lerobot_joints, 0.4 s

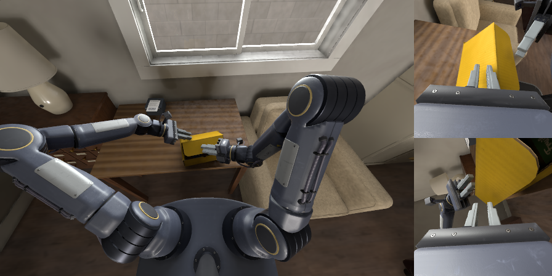R joints -22 38 -24 136 110 63 -74, 378 11 950, 34 89 -31, -26 -23 -94, 18. L joints 49 43 53 112 4 32 89, 456 92 945, 16 -80 -57, -98 -20 0, 14. Torso joints 501. Base. Head 0 54. Camera 45 1 1505, 58 0 -81, 0 -100 0
{"right_j1.pos": -21.5, "right_j2.pos": 38.4, "right_j3.pos": -23.6, "right_j4.pos": 136.2, "right_j5.pos": 110.4, "right_j6.pos": 63.4, "right_j7.pos": -74.0, "right_grip.pos": 17, "left_j1.pos": 48.6, "left_j2.pos": 42.8, "left_j3.pos": 52.6, "left_j4.pos": 111.6, "left_j5.pos": 4.5, "left_j6.pos": 32.5, "left_j7.pos": 89.1, "left_grip.pos": 13, "t1.pos": 500.9, "forward.pos": 0.0, "left.pos": 0.0, "turn_left.pos": 0.0, "pan.pos": 0.0, "tilt.pos": 54.4}

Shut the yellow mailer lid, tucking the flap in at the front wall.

{"right_j1.pos": -25.3, "right_j2.pos": 37.5, "right_j3.pos": -22.0, "right_j4.pos": 134.9, "right_j5.pos": 111.6, "right_j6.pos": 58.8, "right_j7.pos": -70.8, "right_grip.pos": 17, "left_j1.pos": 48.5, "left_j2.pos": 42.7, "left_j3.pos": 52.5, "left_j4.pos": 111.6, "left_j5.pos": 4.4, "left_j6.pos": 32.6, "left_j7.pos": 89.1, "left_grip.pos": 13, "t1.pos": 500.9, "forward.pos": 0.0, "left.pos": 0.0, "turn_left.pos": 0.0, "pan.pos": 0.0, "tilt.pos": 54.4}
